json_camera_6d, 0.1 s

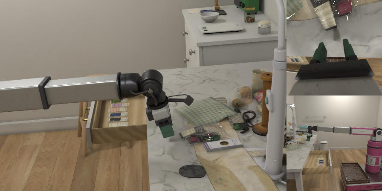R 81 111 1615, 30 82 49, 5 50 -86, 49. Camera 856, -8 -92 -37
{"arm": {"position": [0.081, 0.111, 1.615], "rotation": [0.953, -0.284, -0.105, 0.054, 0.503, -0.863], "gripper": 0.049}}

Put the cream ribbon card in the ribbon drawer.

{"arm": {"position": [0.084, 0.117, 1.617], "rotation": [0.964, -0.259, 0.059, 0.159, 0.383, -0.910], "gripper": 0.049}}
